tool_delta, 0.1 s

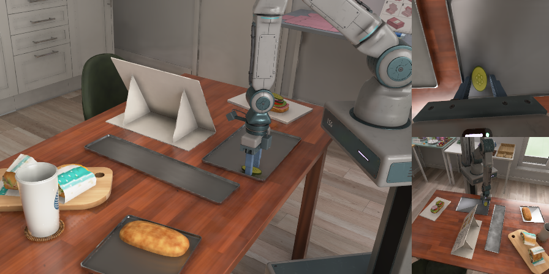R 177 701 1202, 0 100 0, 49 0 87, 44. Base. Camera 717, 2 45 89, 100 -5 0

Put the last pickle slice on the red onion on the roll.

R500500500500500500497 B500500500
